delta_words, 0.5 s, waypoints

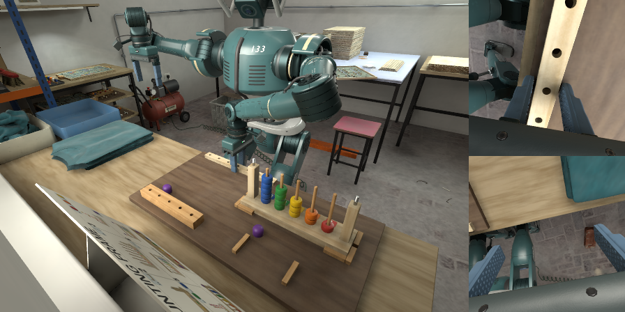R -330 248 968, 0 100 0, -79 0 61, 110. L -1 497 742, -1 100 0, -61 0 -79, 33. Base. Camera 530, -1 52 85, 100 3 0

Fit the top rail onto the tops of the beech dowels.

R right 0 L right 0 tipaway 0 close 17 B500500500
